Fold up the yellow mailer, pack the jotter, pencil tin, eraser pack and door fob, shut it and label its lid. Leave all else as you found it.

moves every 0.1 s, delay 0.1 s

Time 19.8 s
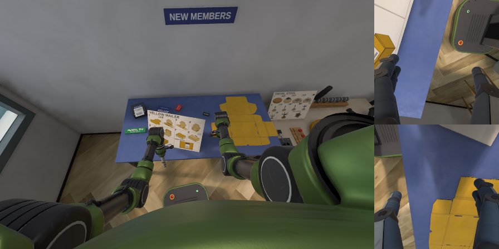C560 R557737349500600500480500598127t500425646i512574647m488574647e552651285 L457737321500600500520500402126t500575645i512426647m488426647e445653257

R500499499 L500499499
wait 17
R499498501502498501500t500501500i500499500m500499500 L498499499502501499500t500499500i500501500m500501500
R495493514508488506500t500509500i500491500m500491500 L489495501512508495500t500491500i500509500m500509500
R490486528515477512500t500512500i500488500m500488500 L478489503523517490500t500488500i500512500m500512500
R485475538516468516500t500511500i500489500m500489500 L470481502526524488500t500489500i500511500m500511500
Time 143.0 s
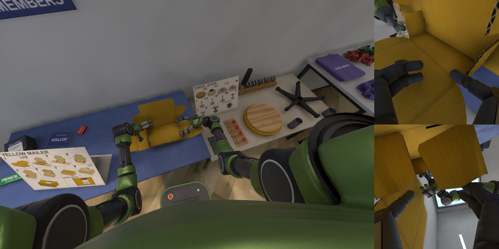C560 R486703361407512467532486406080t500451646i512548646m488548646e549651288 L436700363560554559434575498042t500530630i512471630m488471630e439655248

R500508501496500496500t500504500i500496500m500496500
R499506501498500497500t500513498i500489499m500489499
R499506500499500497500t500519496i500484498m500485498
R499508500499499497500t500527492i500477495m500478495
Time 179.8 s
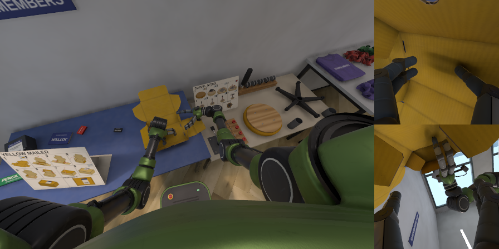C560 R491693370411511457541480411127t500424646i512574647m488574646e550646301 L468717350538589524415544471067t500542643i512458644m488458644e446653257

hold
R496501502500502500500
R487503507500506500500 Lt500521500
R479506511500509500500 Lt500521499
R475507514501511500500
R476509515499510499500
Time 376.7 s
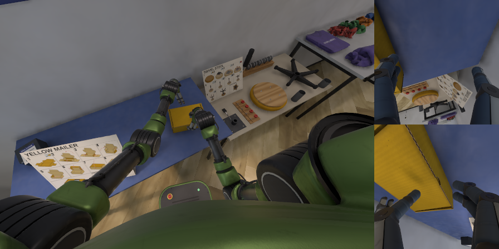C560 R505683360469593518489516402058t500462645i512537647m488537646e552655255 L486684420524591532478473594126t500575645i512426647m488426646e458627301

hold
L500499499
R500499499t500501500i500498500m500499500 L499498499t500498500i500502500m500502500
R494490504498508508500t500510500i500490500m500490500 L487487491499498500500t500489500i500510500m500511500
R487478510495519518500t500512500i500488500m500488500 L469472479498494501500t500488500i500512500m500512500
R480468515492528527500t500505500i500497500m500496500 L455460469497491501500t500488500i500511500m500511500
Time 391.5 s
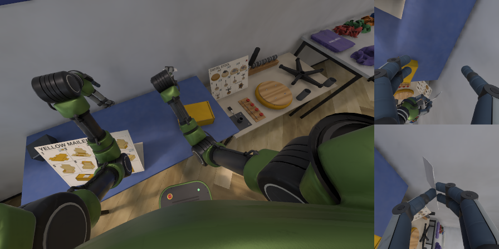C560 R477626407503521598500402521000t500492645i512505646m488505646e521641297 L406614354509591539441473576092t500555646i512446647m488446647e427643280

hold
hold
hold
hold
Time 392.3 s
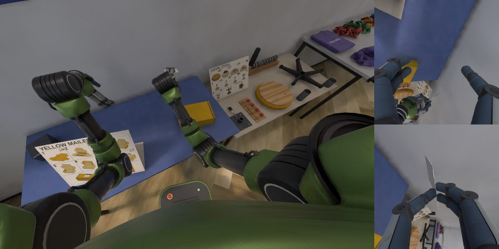C560 R482632404503521598500402521000t500492645i512505646m488505646e526645292 L407614354509591539441473576092t500555646i512446647m488446647e427643279

R547550468 L545523517494493479500
R547550468499499499500 L559532524490490472500
R546550469 L563535526489489470500
R544550469499500500500 L563535526488487471500
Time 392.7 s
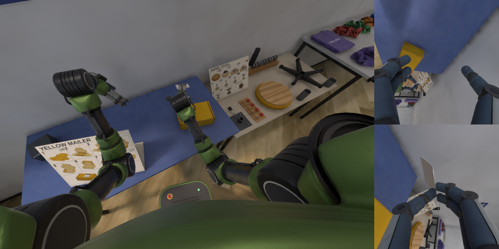C560 R497650393502522598499402522000t500492645i512505646m488505646e540653275 L425624362533589532429500570092t500555646i512446647m488446647e432643281

R544550468499500500500 L563535526488486473500
R545549467 L563535525487485475500
R544548467498501500500 L563535524487484476500
R537540472 L563535524487482477500
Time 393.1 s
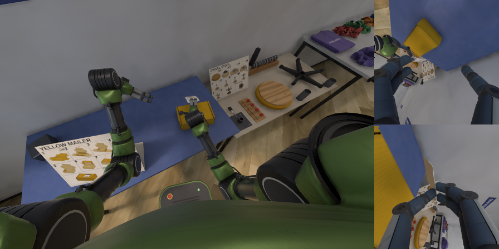C560 R513668382502523597499403523000t500492645i512505646m488505646e552655257 L448637371555579527423535554092t500555646i512446647m488446647e438643282

R528531478 L563536525486481478500
R516518487 L563537525485481478500
L562537524485480478500
L562538524485479478500
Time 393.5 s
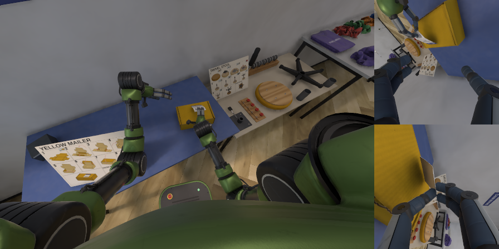C560 R521677376503524597499403524000t500492645i512505646m488505646e555655249 L471650381569567528427563526092t500555646i512446647m488446647e444642284

L561538523485479478500
L562538523484478478500
R500498499500500501500 L560537522484477478500
L551532518486480481500
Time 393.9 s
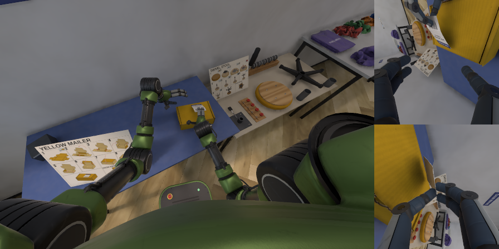C560 R521677376503524597499403524000t500492645i512505646m488505646e556655248 L494664389577554535445583494092t500555646i512446647m488446647e450640287

R500499499 L538524514489484485500
L522513508494490491500
hold
hold
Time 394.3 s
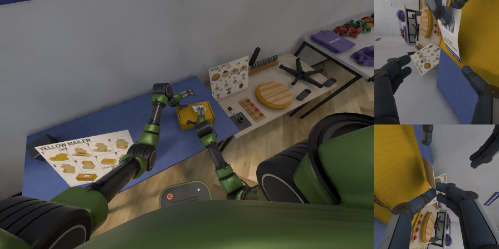C560 R521677376503524597500403524000t500492645i512505646m488505646e555655248 L504670393578547542459588478092t500555646i512446647m488446647e453638289

hold
hold
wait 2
R499499499 L499498499
hold
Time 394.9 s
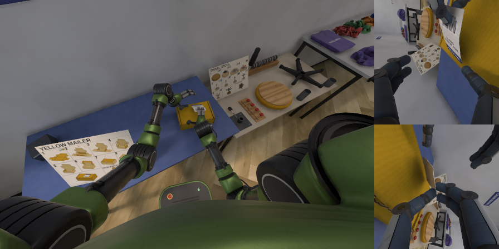C560 R521677376503524597500403524000t500492645i512505646m488505646e555655248 L504670393578547542459588478092t500555646i512446647m488446647e453638289

hold
R499499499
Ri500492496
hold
R499504500497500499500
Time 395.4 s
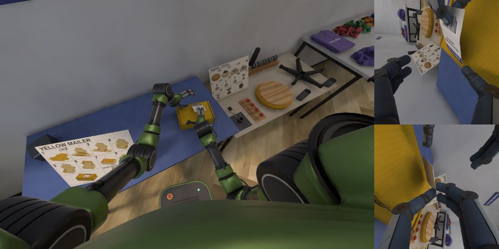C560 R520677376503524597500403524000t500492645i512505646m488505646e555655248 L504670393578547542459588478092t500555646i512446647m488446647e453638289

R499512500492500498500
R499517500486500496500
R500517499481500495500
R500514499477500494500 L506502501
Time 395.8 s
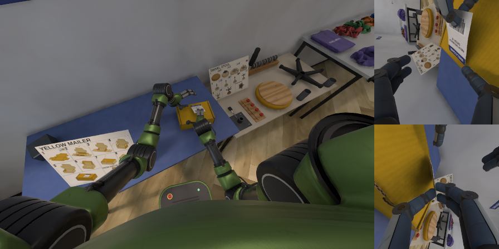C560 R520681377504535594497406535000t500492645i512505646m488505646e554655251 L504670394578547542459588478092t500555646i512446647m488446647e453638289

R500513498475500494500 L519507504
R500509498479500495500 L530511507
L536512508
R500501499 L530513506
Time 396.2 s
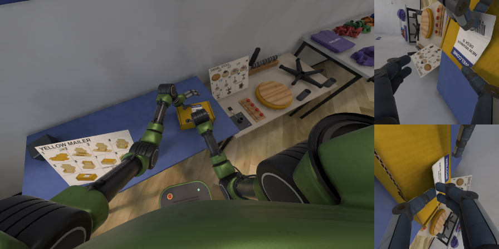C560 R521686376507559580491420560000t500492645i512505646m488505646e549655263 L513674396578547542459588478092t500555646i512446647m488446647e457635292

L516512501499500502500
L503513498
L496513497498500503500
L496511497
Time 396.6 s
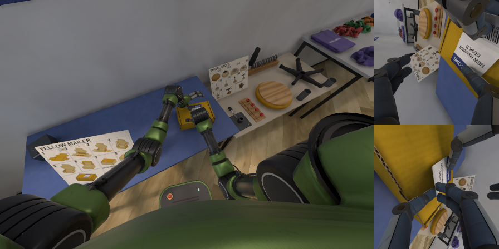C560 R520686376507560580491421560000t500492645i512505646m488505646e548655264 L516678397577549541457587477090t500553646i512446647m488446647e459633294

L497508498499500502500
Rt500504499i500497499m500496499 Lt500506499
R500499501t500499500i500501500m500499500 Lt500509499
R500498502t500498500i500502500m500501500 Lt500511499
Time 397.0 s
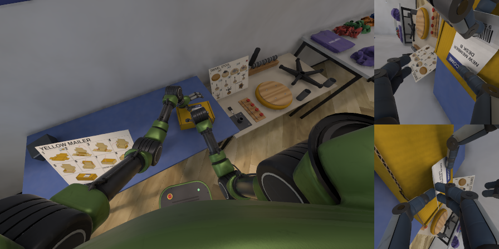C560 R520686376507560580491421560000t500491645i512505646m488506646e548655264 L516680397576551541455586476085t500548646i512446647m488446647e459633295

R500497502t500497500i500503500m500503500 Lt500513499
R500496502t500500499i500501500m500501500 Lt500514498
R500496502t500499500i500502500m500502500 Lt500515498
R500496502t500491500i500509500m500509500 Lt500516498
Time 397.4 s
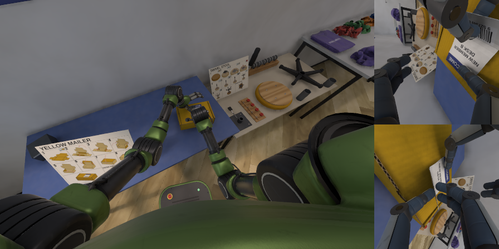C560 R520686377507560580491421560000t500490645i512507646m488507646e548655265 L516679397576551541455586476086t500549646i512446647m488446647e459633295

R500497502t500486501i500512501m500512500 Lt500517498
R501498499t500485500 Lt500518497
R503499493t500489500 Lt500519497
R505500488i500503500 L498505498
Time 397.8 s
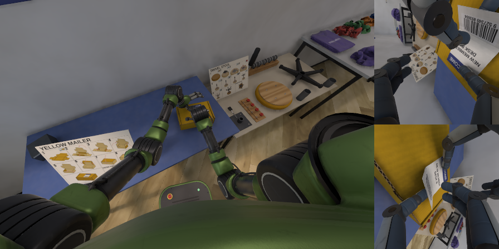C560 R520685377507560580491420560028t500474645i512518647m488519646e548655265 L516679397576550541456586476087t500550646i512446647m488446647e459633295

R506499484t500498500 Lt500520496
R506499481t500501500 Lt500521496
R506499480 Lt500521496
R507501479t500503499 Lt500522496
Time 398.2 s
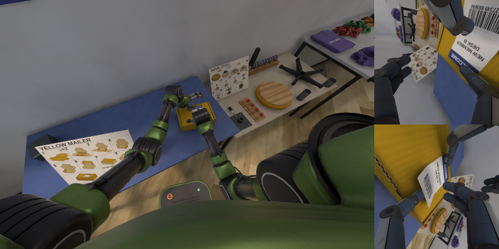C560 R522685373507559580491420559030t500473646i512519646m488519646e550655262 L516679396576551541455586476089t500552646i512446647m488446647e459633294

R506503477t500503499 Lt500522495
R506504475t500503499 Lt500522495
R506505473t500503499 Lt500523495
R505506473
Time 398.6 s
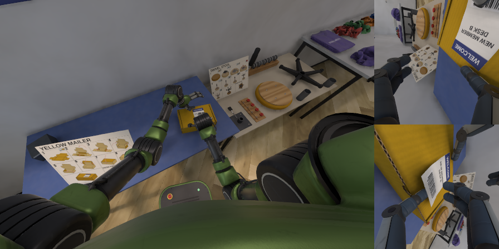C560 R524686365507559580491420560024t500478645i512520646m488519646e553655253 L516678397576551541455586476090t500553645i512446647m488446647e459633295

R504507477499500500500
R503506482 Lt500522495
R502505489t500495502 Lt500523495
Rt500496502
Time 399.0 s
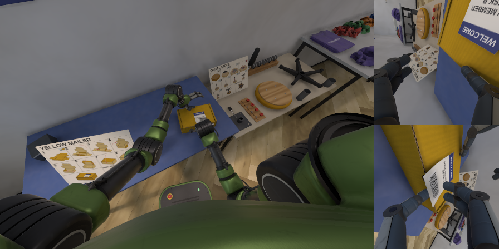C560 R526688359507560580491421560024t500479645i512520646m488519646e556655248 L516678397576551541455586476091t500554646i512446647m488446647e459633296

Lt500523494
Lt500523494
hold
Lt500524494
hold
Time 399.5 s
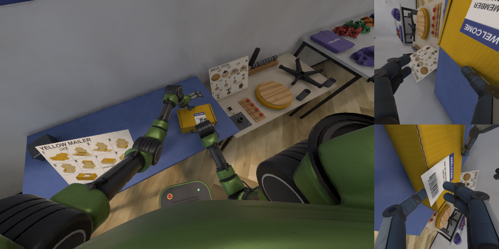C560 R526688358507560580491421560026t500476646i512520646m488519646e556655248 L516678397576551541455586476091t500554646i512446647m488446647e459633296

hold
R499500501t500501500
hold
Lt500525494
Rt500501499
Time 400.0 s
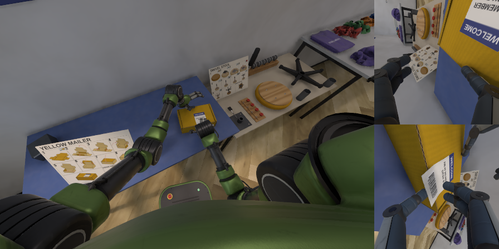C560 R526688358507560580491421560026t500477646i512520646m488519646e556655248 L516678397576550541455586476091t500554646i512446647m488446647e459633296

hold
Rt500501499 L497507498t500527493i500497500m500497500
Rt500501500 L496499496500503500500t500528493
L496490493500505500500t500530492i500496500m500496500
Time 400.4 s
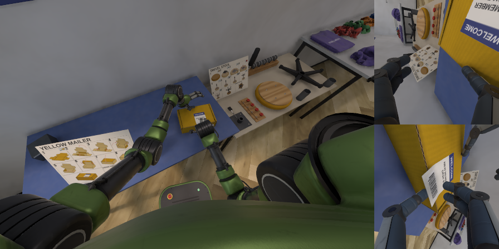C560 R525688359507560580491421560025t500478645i512520646m488519646e556655248 L516678397576550541456586477094t500556646i512445647m488445647e459633296

L495488489500508501500t500529491i500496500m500496500
L497490486499510502500t500526490i500494500m500494500
L498494484499511504500t500517492
L499496483499512505500t500513494i500494500m500494500
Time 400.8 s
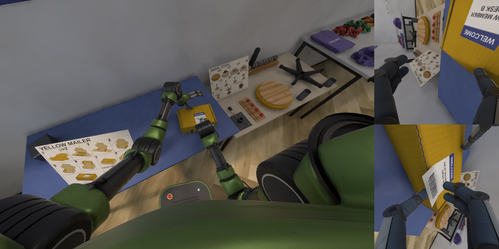C560 R526688358507560580491421561024t500478645i512520646m488519646e556655247 L516673393579552532451585482126t500581640i512439647m488439647e458633295

L499497483500512505500t500506498
L500496484500512504500t500515491i500495500m500495500
L500495484500511504500t500504498i500500501m500500501
L500495484500511504500t500497502i500501502m500501502
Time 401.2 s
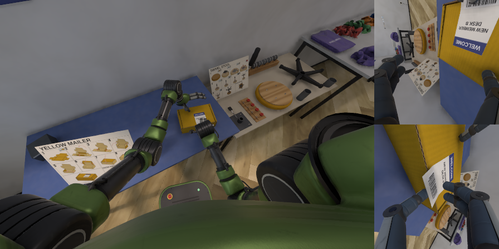C560 R526688358507560580491421561024t500478645i512520646m488519646e556655247 L516672388580556522445582489126t500592635i512433647m488434647e459633294

Rt500499500 L500496484500511505500t500489506i500504502m500504502
L501498484500512505500t500493503i500499501m500498501
L501500483500512505500t500495504i500491498m500490498
L502501482500511504500t500503499i500488496m500488496
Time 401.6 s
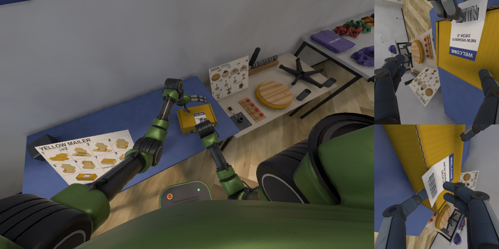C560 R526688358507560580491421561025t500478645i512520646m488519646e556655247 L516671381578562509438579498126t500584639i512432648m488432648e460633294

L502503480501511505500t500501500i500494498m500495498
L502503480501511505500t500497502i500491496m500492496
L502503480501511505500t500496503
L501503482500510504500
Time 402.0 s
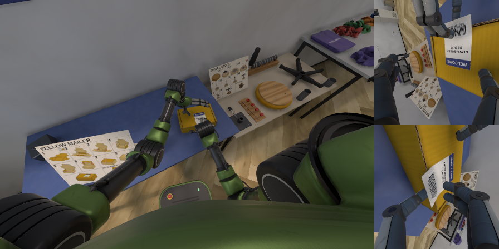C560 R526688358507560580491421561025t500478645i512520646m488519646e556655247 L517673375575566500434575506126t500584640i512423645m488423645e461634292

Rt500500501 L500505486500507503500
Rt500501501 L499507492
L499509496500501501500
Rt500501499 L499509497500500501500
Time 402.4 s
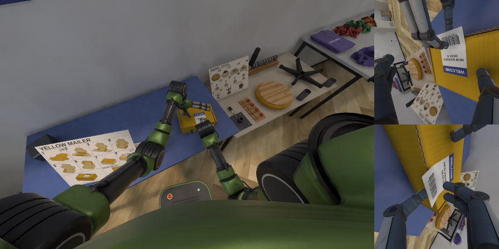C560 R526688358507560580491421561025t500478646i512520646m488519646e556655247 L517675371573569495432573512126t500582642i512419643m488420643e461636290

R499497499t500501499 L499506498
R499495499 L499504498
R498494501 Lt500502499
R498494503
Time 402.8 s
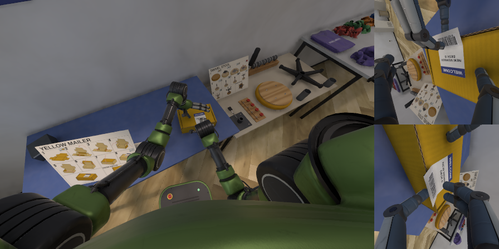C560 R525687358507560580491421561024t500479645i512520646m488519646e556655247 L517676371571570495431571512126t500580643i512419643m488420643e461636291

R498495504 Lt500503498
R498497505 Lt500504498
R498498506
R498498506 Lt500505498
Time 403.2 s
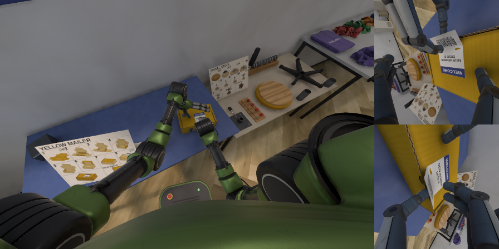C560 R525686360507560580491421561024t500479645i512520646m488519646e555655249 L517676371571570495431571512126t500580643i512419643m488420643e462636291

R499498504
Lt500505497
hold
Lt500506497
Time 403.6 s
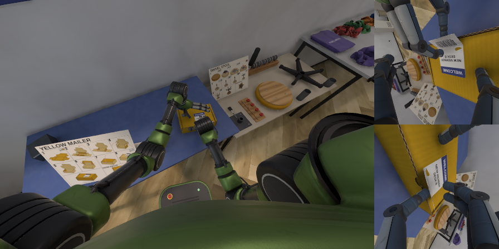C560 R525686361507560580491421560024t500479645i512520646m488519646e554655251 L517676371571570495431571512126t500580642i512419643m488420643e461636291

Lt500506497
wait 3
R499499498 Lt500507496
hold
hold
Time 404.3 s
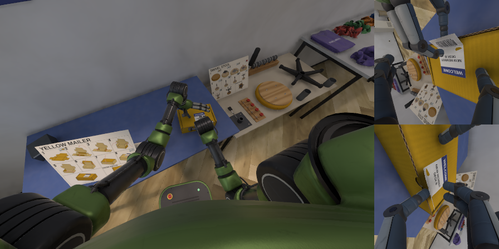C560 R524686361507560580491421561024t500479645i512520646m488519646e554655251 L517676371571570495431571512126t500581642i512419643m488420643e462636291

hold
R500500499t500502500i500498500m500498500 Lt500507496
R500501498t500503499
R500502498t500503500i500497500m500497500
